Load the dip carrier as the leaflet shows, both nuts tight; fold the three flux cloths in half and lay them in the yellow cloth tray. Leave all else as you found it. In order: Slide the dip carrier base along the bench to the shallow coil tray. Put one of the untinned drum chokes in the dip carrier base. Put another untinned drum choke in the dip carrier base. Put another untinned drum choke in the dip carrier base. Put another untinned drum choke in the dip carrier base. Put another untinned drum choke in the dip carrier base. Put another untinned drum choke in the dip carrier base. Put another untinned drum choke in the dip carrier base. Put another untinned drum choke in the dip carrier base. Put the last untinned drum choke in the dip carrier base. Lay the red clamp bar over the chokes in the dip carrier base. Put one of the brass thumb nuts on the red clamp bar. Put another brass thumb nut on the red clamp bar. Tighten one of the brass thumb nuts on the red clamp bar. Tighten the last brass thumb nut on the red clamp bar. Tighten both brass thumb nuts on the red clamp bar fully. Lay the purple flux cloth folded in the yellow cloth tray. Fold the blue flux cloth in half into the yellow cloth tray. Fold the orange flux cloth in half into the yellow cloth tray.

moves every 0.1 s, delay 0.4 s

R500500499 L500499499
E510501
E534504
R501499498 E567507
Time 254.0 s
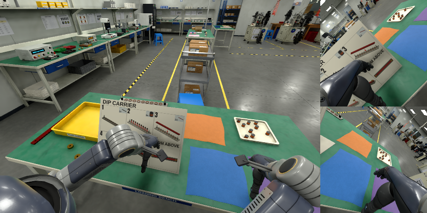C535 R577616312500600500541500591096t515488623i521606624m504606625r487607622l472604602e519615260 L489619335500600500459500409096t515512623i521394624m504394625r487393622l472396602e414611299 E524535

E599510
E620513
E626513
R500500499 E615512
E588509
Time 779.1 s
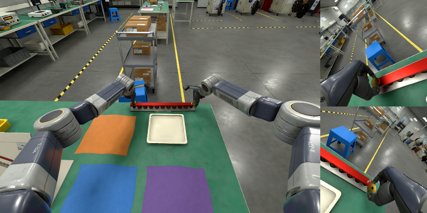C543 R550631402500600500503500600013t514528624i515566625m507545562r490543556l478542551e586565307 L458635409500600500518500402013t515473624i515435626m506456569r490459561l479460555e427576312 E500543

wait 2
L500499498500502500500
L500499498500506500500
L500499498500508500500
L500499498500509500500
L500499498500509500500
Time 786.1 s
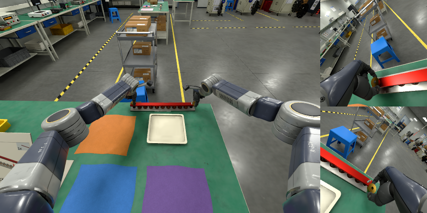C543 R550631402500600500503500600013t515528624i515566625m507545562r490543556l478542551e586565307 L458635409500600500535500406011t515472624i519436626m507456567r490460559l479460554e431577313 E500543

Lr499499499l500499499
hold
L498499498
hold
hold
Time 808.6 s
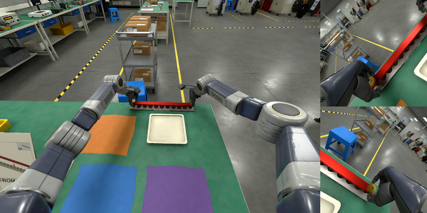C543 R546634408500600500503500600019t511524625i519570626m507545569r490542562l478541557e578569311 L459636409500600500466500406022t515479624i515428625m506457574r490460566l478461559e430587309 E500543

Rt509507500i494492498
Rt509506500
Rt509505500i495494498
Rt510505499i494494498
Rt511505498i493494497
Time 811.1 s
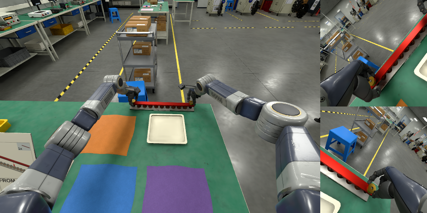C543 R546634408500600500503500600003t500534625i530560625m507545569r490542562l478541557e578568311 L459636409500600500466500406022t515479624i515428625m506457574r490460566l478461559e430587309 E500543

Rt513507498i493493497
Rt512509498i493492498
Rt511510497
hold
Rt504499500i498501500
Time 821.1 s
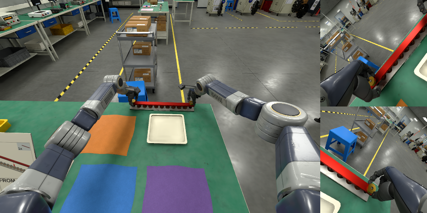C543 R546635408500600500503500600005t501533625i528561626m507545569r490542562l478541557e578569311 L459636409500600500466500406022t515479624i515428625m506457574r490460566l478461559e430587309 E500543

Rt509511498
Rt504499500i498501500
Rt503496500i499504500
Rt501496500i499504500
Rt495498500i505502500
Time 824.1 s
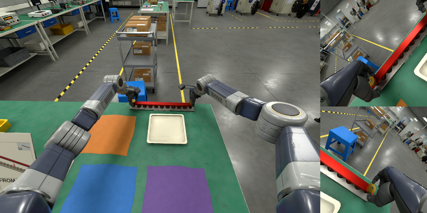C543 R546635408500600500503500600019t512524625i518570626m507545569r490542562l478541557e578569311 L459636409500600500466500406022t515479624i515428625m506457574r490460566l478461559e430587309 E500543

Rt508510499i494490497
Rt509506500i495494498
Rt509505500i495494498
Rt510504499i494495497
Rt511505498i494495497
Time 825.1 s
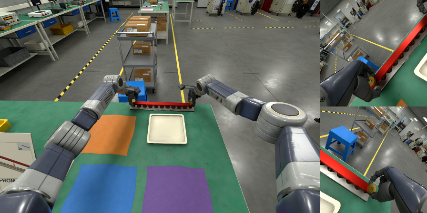C543 R546635408500600500503500600007t504531625i525562625m507545569r490542562l478541557e578569311 L459636409500600500466500406022t515479624i515428625m506457574r490460566l478461559e430587309 E500543

Rt504498500i499503500
Rt503496500i499505500
Rt500496500i500505500
Rt492498500i506502500
Rt485503500i513497500
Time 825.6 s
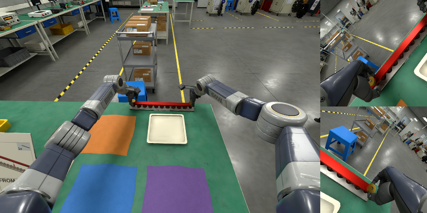C543 R547635408500600500503500600013t514527625i515566626m507545569r490542562l478541557e578569311 L459636409500600500466500406022t515479624i515428625m506457574r490460566l478461559e430587309 E500543

Rt483508499i516493499
Rt488509499i511492499
Rt497509499i503491499
Rt505510500i496490499
Rt509511500i494490498
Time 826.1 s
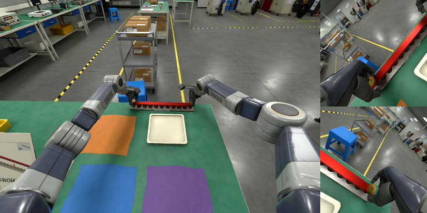C543 R546635408500600500503500600018t509524626i522570626m507545569r490542562l478541557e578569311 L459636409500600500466500406022t515479624i515428625m506457574r490460566l478461559e430587309 E500543

Rt509506500i495493498
Rt509506500i495494498
Rt510505499i494494497
Rt511505499i493494498
Rt512505498i493494497
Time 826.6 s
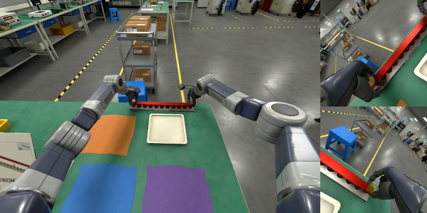C543 R546635408500600500503500600003t500534625i530559625m507545569r490542562l478541557e578569311 L459636409500600500466500406022t515479624i515428625m506457574r490460566l478461559e430587309 E500543

Rt513507498i493494497
Rt513508498i493493497
Rt511510497i494492497
Rt510511497i497491498
Rt505500499i498501500
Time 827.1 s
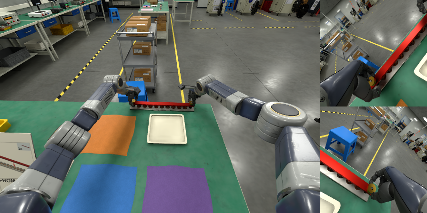C543 R546635408500600500503500600009t504530625i524563626m507545569r490542562l478541557e578569311 L459636409500600500466500406022t515479624i515428625m506457574r490460566l478461559e430587309 E500543

Rt503497500i499504500
Rt501497500i499504500
Rt496498500i504503500
Rt488501500i511499500
Rt483506500i515494500
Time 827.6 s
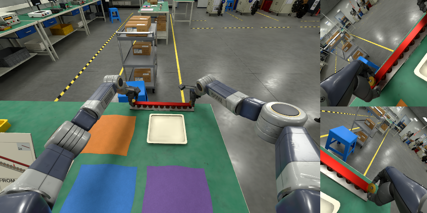C543 R547635408500600500503500600014t515526625i515567626m507545569r490542562l478541557e578569311 L459636409500600500466500406022t515479624i515428625m506457574r490460566l478461559e430587309 E500543

Rt485508500i514492500
Rt493509499i506492499
Rt503510500i499491499
Rt508511500i494489498
Rt509507500i494492498
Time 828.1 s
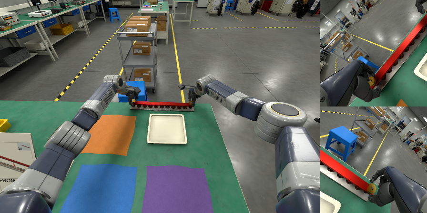C543 R546635408500600500503500600017t505525625i525568626m507545569r490542562l478541557e578569311 L459636409500600500466500406022t515479624i515428625m506457574r490460566l478461559e430587309 E500543

Rt509506500
hold
Rt509506499i495493497
Rt510506499
Ri494493497
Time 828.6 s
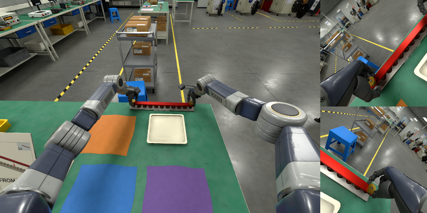C543 R546635408500600500503500600004t500534625i530560626m507545569r490542562l478541557e578569311 L459636409500600500466500406022t515479624i515428625m506457574r490460566l478461559e430587309 E500543

Rt510507499i494493498
Rt510508499
Rt509508498i496492497
Rt502500499i499500499
Rt499498499i500502499
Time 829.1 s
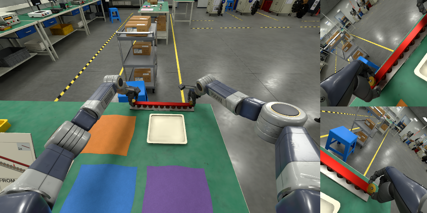C543 R546635408500600500503500600008t503531625i527563626m507545569r490542562l478541557e578569311 L459636409500600500466500406022t515479624i515428625m506457574r490460566l478461559e430587309 E500543

Rt498496500i502503500
Rt497498500i503502500
Rt495501500i505499500
Rt493504500i507496500
Rt493506500i507495500
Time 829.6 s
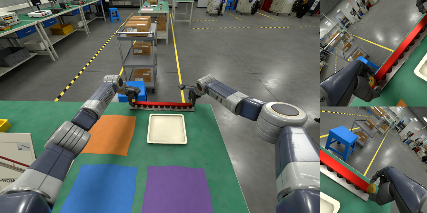C543 R546635408500600500503500600013t507528625i523566625m507545569r490542562l478541557e578569311 L459636409500600500466500406022t515479624i515428625m506457574r490460566l478461559e430587309 E500543

Rt496506500i504495500
Rt502508500i499493499
Rt507510500i494490498
Rt509510499i494490497
Rt509506500i495493498
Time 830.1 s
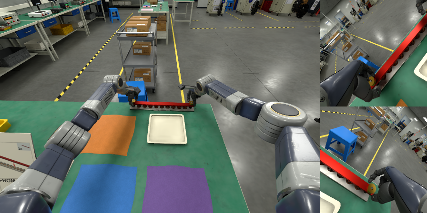C543 R546635408500600500503500600011t498529625i531565626m507545569r490542562l478541557e578569311 L459636409500600500466500406022t515479624i515428625m506457574r490460566l478461559e430587309 E500543

hold
hold
Ri496493498
Rt508506500
Ri496493498
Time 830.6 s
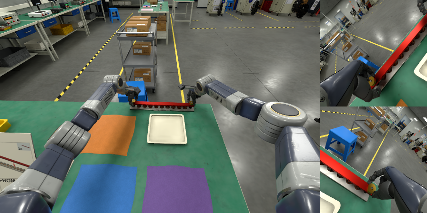C543 R546635408500600500503500600003t500534625i530559625m507545569r490542562l478541557e578569311 L459636409500600500466500406022t515479624i515428625m506457574r490460566l478461559e430587309 E500543

hold
hold
Ri497493498
Rt505507499i498493498
Rt500502500i501499499
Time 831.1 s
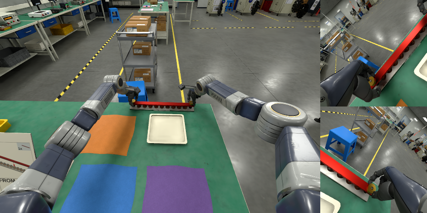C543 R546635408500600500503500600004t501533625i528560626m507545569r490542562l478541557e578569311 L459636409500600500466500406022t515479624i515428625m506457574r490460566l478461559e430587309 E500543

Rt496498500i503503500
Rt498497500i502504500
Rt503494500i497506500
Rt510493500i490507500
Rt514493500i487506500
Rt499500500i501500500
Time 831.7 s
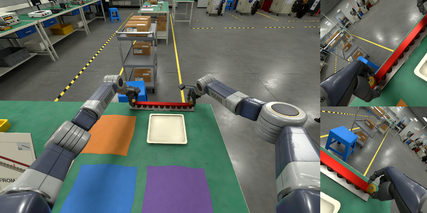C543 R546635408500600500503500600006t499532625i530562625m507545569r490542562l478541557e578569311 L459636409500600500466500406022t515479624i515428625m506457574r490460566l478461559e430587309 E500543

Rt501500500i499500500m500499502r500499501
Rt506498499i495501500m499499505r500500502l500500501
Rl500500502
Rr500500502
Rt502507500i498495500m500500501r500499503l501498502
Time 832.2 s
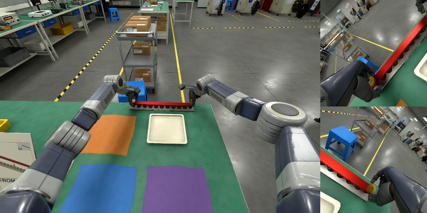C543 R546635408500600500503500600018t509525625i521570626m507545569r490542562l478541557e578569311 L459636409500600500466500406022t515479624i515428625m506457574r490460566l478461559e430587309 E500543

Rt500506500i499494500
Rt500506500i499494500
Rt500503499i500497499
Rt501507498i501493498m500500499r500500499l500500499
Rt501511497i502489497m500500497r500500497l500500497
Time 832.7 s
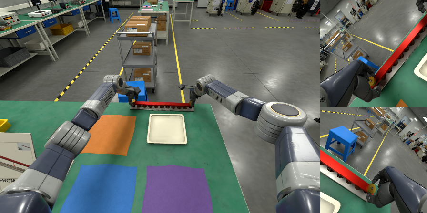C543 R546635408500600500503500600018t515524625i516570626m506544574r490541565l478540559e578569311 L459636409500600500466500406022t515479624i515428625m506457574r490460566l478461559e430587309 E500543

Rl501500497
Rm500500497r500500497
Rt500510498m500500497r499500497l501501497
Rm500500497
Rt500509498i501492498m500500497r500500497l500500498
Rt500506499i500495499m500500497r500501497l500500498
Rr500501498l500501499
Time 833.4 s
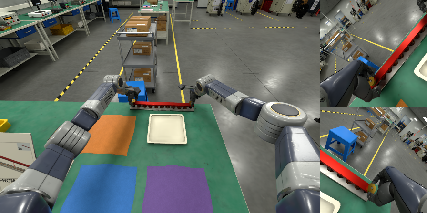C543 R546635408500600500503500600013t515527624i516566626m506544571r491540563l479539557e578569311 L459636409500600500466500406022t515479624i515428625m506457574r490460566l478461559e430587309 E500543

hold
Rm500500501r500500501l500501501
hold
hold
hold
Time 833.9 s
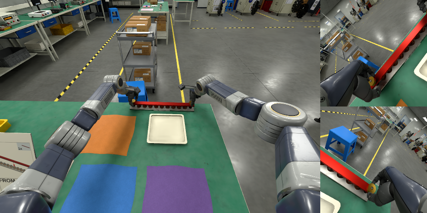C543 R546635408500600500503500600013t515527625i515566626m506544566r490541559l479540553e578569311 L459636409500600500466500406022t515479624i515428625m506457574r490460566l478461559e430587309 E500543

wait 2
Rm500500501r500500501l500500501
Rt500497500i500503500m500500502r500500502l500500502
Rt499495500i501505500m500500503r500500503
Rt494496500i506503500m500500503l500500502
Rt487501500i512499500m500500503r500500502
Rt484506500i515494500r500500502l501499502
Rt488509500i512492500m500500502
Rt496509500i505492500r500500502
Rt504511500i497490499l500500501
Rt508511499i493489497m500501501
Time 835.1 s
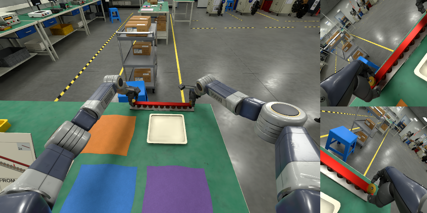C543 R546635408500600500503500600019t509523625i521570626m506544571r490541563l478541557e578569311 L459636409500600500466500406022t515479624i515428625m506457574r490460566l478461559e430587309 E500543

Rt509506500i494492498
Ri495493498
Rt509505499i495494497m500500501l500500501
R500499498t510505499i494495497r500500501
Rt512505498i493495497
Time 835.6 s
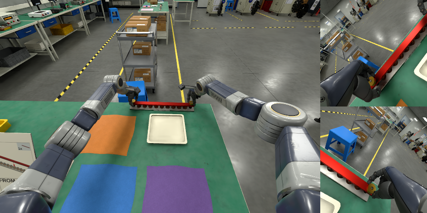C543 R546635408500600500503500600003t500534625i530560626m506544573r490541565l479540559e578569311 L459636409500600500466500406022t515479624i515428625m506457574r490460566l478461559e430587309 E500543

Rt512506498i492494497
Rt512507498i492493498
Rt511509498i493492498
Rt509510498
Rt505499500i498501500
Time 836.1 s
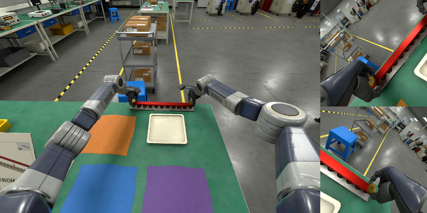C543 R546635408500600500503500600009t504530625i525563626m506544574r490541566l478540560e578569311 L459636409500600500466500406022t515479624i515428625m506457574r490460566l478461559e430587309 E500543

Rt503496500i499504500
Rt502495500i499505500
Rt497497500i502503500
Rt489500500i509500500
Rt483505500i515495500
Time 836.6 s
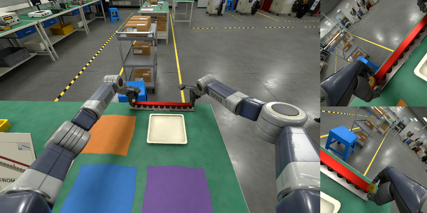C543 R546635408500600500503500600014t515527625i515567626m506544574r490541566l478540560e578569311 L459636409500600500466500406022t515479624i515428625m506457574r490460566l478461559e430587309 E500543

Rt483508499i515492499
Rt491509499i509492499
Rt500510500i500491499
Rt507511500i495490499
Rt508510500i494490498
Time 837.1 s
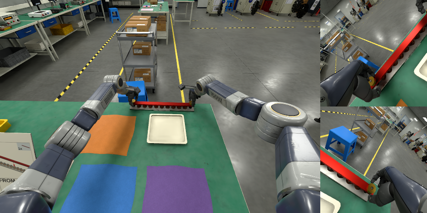C543 R546635408500600500503500600018t506524626i524569626m506544574r490541566l478540560e578569311 L459636409500600500466500406022t515479624i515428625m506457574r490460566l478461559e430587309 E500543

Rt509505500i495493498
Rt509505500i495494498
Rt510504499i494494497
Rt511505498i493495497
Rt512505498i492494497
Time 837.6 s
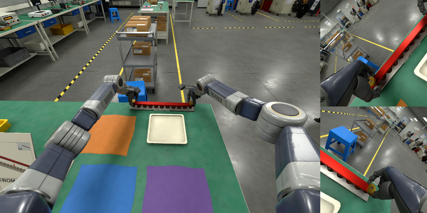C543 R546635408500600500503500600003t500534625i530560626m506544574r490541566l478540560e578569311 L459636409500600500466500406022t515479624i515428625m506457574r490460566l478461559e430587309 E500543

Rt513507498i492494498
Rt512508498i493492498
Rt511510498i495491498
hold
Rt503498500i498502500
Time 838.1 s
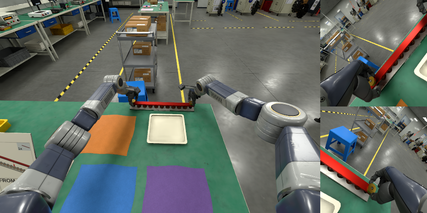C543 R546635408500600500503500600010t505529625i524564626m506544574r490541566l478540560e578569311 L459636409500600500466500406022t515479624i515428625m506457574r490460566l478461559e430587309 E500543

Rt502495500i499505500
Rt499495499i500505499
Rt492498499i506502499
Rt485503500i513498500
Rt482507500i516493500
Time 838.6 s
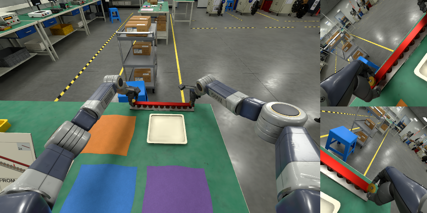C543 R546635408500600500503500600014t516527625i515567626m506544574r490541566l478540560e578569311 L459636409500600500466500406022t515479624i515428625m506457574r490460566l478461559e430587309 E500543

Rt488509500i512492500
Rt497510499i504491499
Rt505511500i496490499
Rt509511500i494489498
Rt509506500i495493498
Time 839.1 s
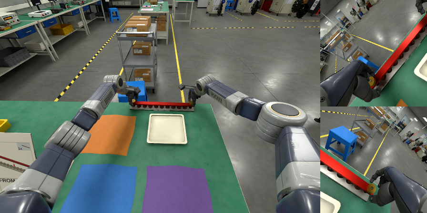C543 R546635408500600500503500600016t502525625i527568626m506544574r490541566l478540560e578569311 L459636409500600500466500406022t515479624i515428625m506457574r490460566l478461559e430587309 E500543

Rt509505500i495493498
Rt510505499i494494497
Rt511505499i493494497
Rt512505498i492495497
Rt513506498i492494497
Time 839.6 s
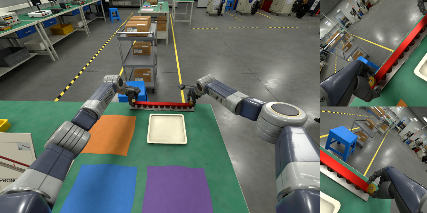C543 R546635408500600500503500600003t500534625i530560626m506544574r490541566l478540560e578569311 L459636409500600500466500406022t515479624i515428625m506457574r490460566l478461559e430587309 E500543

Rt512508498i492493498
Rt511509498
R500499498t509510497i497491498
Rt504499500i498501500
Rt502496500i498504500
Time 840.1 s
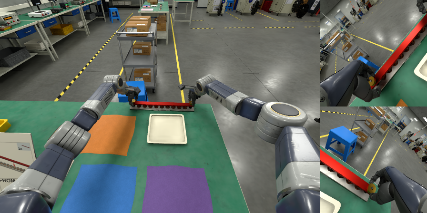C543 R546635408500600500503500600011t507528625i522565626m506544574r490541566l478540560e578569311 L459636409500600500466500406022t515479624i515428625m506457574r490460566l478461559e430587309 E500543

Rt501495500i499505500
Rt495497500i503503500
Rt488500500i511500500
Rt482505500i516494500
Rt485508499i515492499
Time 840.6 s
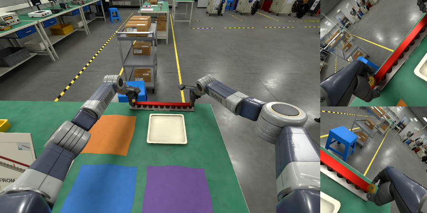C543 R546635408500600500503500600015t516526625i515568626m506544574r490541566l478540560e578569311 L459636409500600500466500406022t515479624i515428625m506457574r490460566l478461559e430587309 E500543

Rt493509499i507491499
Rt502511500i498491499
Rt508511500i494490498
Rt509507500i494492498
Rt509505500i495493498
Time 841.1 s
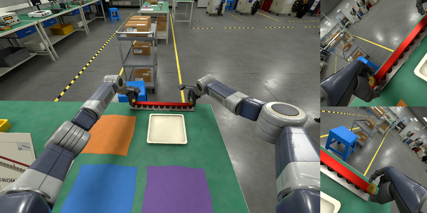C543 R546635408500600500503500600014t499526625i531566626m506544574r490541566l478540560e578569311 L459636409500600500466500406022t515479624i515428625m506457574r490460566l478461559e430587309 E500543

Ri495494498
Rt510505499i494494498
Rt511505498i493494497
Rt512505498i492494497
Rt512507498i492493497
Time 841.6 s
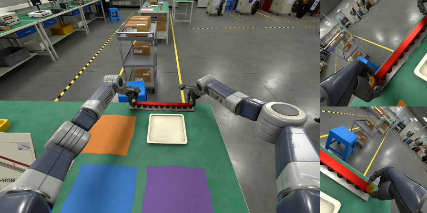C543 R546635408500600500503500600004t501533625i529560626m506544574r490541566l478540560e578569311 L459636409500600500466500406022t515479624i515428625m506457574r490460566l478461559e430587309 E500543

Rt512508498i493492498
hold
Rt505500500i497501500
Rt503497500i499503500
Rt502495500i499505500
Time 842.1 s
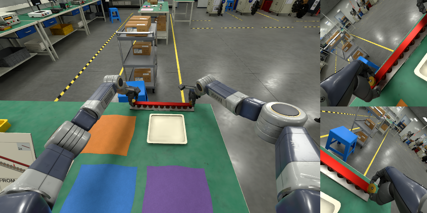C543 R546635408500600500503500600012t509528625i520565626m506544574r490541566l478540560e578569310 L459636409500600500466500406022t515479624i515428625m506457574r490460566l478461559e430587309 E500543

Rt498496500i501503500
Rt491499500i508501500
Rt484504500i514496500
Rt483508499i516493499
Rt489509499i510492499
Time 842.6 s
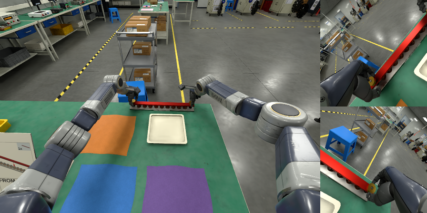C543 R546635408500600500503500600017t517525625i515569626m506544574r490541566l478540560e578569311 L459636409500600500466500406022t515479624i515428625m506457574r490460566l478461559e430587309 E500543

Rt499509500i502491499
Rt506510500i495490499
Rt508510500i493490498
Rt508506500i494493498
Rt508505500
